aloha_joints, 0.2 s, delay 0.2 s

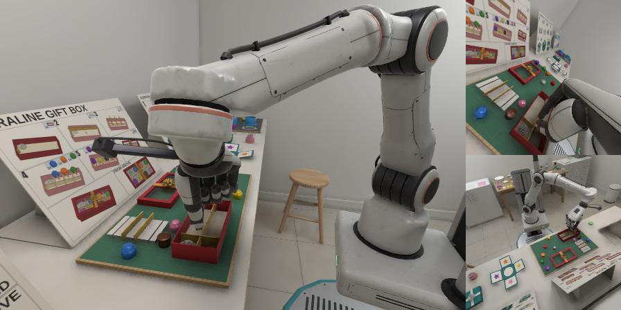R joints -53 23 86 -74 117 86, 484 319 78, 2 -9 -100, 36 -93 9, 0, tips 22 54 175, 24 77 177, 9 62 104, -14 57 93, -30 56 84. Torso joints 323. Base. Camera 280 673 358, 34 -88 -33, -93 -37 3
[-0.917, 0.401, 1.504, -1.295, 2.045, 1.507, 0.00, 0.022, 0.054, 0.175, 0.024, 0.077, 0.177, 0.009, 0.062, 0.104, -0.014, 0.057, 0.093, -0.030, 0.056, 0.084, 0.323, 0.000, 0.000, 0.000]

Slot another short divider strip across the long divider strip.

[-0.881, 0.315, 1.608, -1.232, 1.726, 1.410, 0.00, 0.021, 0.051, 0.177, 0.023, 0.082, 0.178, 0.008, 0.062, 0.106, -0.014, 0.057, 0.094, -0.030, 0.055, 0.084, 0.323, 0.000, 0.000, 0.000]
